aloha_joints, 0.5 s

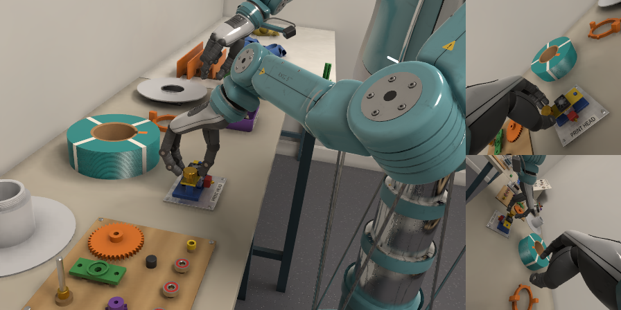R joints 19 70 -50 126 26 -30 20, 400 -238 162, 32 0 -95, 66 71 23, 23, tips 15 20 125, 16 73 126, 6 44 74. L joints 44 20 -78 95 12 -67 63, 439 16 68, -1 -1 -100, -96 27 0, 26, tips 16 -26 125, 21 -67 126, 4 -67 126. Torso joints 417. Base. Camera 446 686 450, -10 -88 -46, -99 7 9
[0.761, 0.342, -1.353, 1.652, 0.203, -1.173, 1.093, 0.27, 0.016, -0.026, 0.125, 0.021, -0.067, 0.126, 0.004, -0.067, 0.126, 0.338, 1.229, -0.870, 2.195, 0.447, -0.519, 0.357, 0.24, 0.015, 0.020, 0.125, 0.016, 0.073, 0.126, 0.006, 0.044, 0.074, 0.417, 0.000, 0.000, 0.000]

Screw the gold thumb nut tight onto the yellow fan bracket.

[0.653, 0.024, -1.197, 1.405, -0.081, -1.714, 1.690, 0.27, 0.016, -0.026, 0.125, 0.021, -0.068, 0.126, 0.004, -0.067, 0.126, 0.338, 1.228, -0.869, 2.197, 0.445, -0.523, 0.358, 0.24, 0.016, 0.020, 0.125, 0.015, 0.073, 0.126, 0.006, 0.044, 0.074, 0.417, 0.000, 0.000, 0.000]
